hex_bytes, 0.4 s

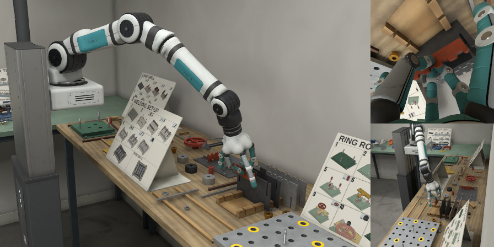R 198 524 1291, 28 95 16, 82 -32 47, 1, tips 0 -7 145, 90 -29 144, 6 7 147, -6 7 147, -89 -29 145. Base. Camera 654, 0 27 96, 100 -1 0

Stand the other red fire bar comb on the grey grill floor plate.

A67A3A600871700AEDFFF800800800800800800800800800800800800800800800800800800
